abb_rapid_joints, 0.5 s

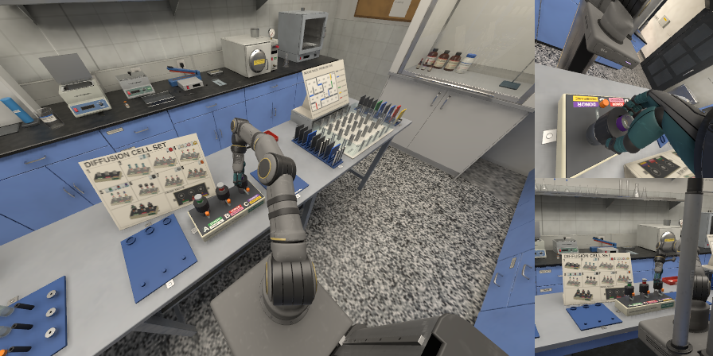R joints 37 61 37 48 -9 108 -140, 489 -125 130, 0 0 -100, -66 75 0, 46, tips 11 11 104, 18 70 105, 4 69 105. Torso joints 575. Base. Camera 3 109 697, 54 -42 -73, -61 -79 0
MoveAbsJ [36.8,60.8,37.4,48.3,-9.3,107.6,-139.5], vmax, fine, tool0;
g_MoveTo 46.4;
Set_thumb [11.4,10.6,104.5];
Set_index [18.3,70.0,105.5];
Set_middle [3.6,69.1,105.4];
Set_torso [574.6];
Set_base [0.0,0.0,0.0];

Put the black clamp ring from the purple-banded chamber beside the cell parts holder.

MoveAbsJ [38.6,57.9,37.9,49.0,-5.9,107.7,-134.1], vmax, fine, tool0;
g_MoveTo 31.3;
Set_thumb [14.4,30.6,101.4];
Set_index [17.5,56.3,103.6];
Set_middle [3.7,62.7,104.4];
Set_base [0.0,-0.1,0.0];
